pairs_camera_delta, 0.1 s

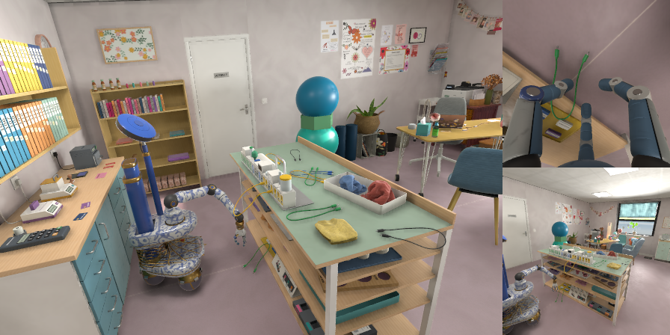R -79 639 2284, 8 93 36, -53 -26 81, 45, tips 0 -30 147, 26 15 146, -26 15 146. Base. Camera 1660, -8 -93 -36

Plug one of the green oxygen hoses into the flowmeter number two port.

position x=+2 y=+19 z=+7 grip=+1 thumb thumb_x=+0 thumb_y=+0 thumb_z=+0 index index_x=-1 index_y=+0 index_z=+0 middle middle_x=+0 middle_y=+0 middle_z=+0 | base forward=+0 left=+0 turn_left=+0.0
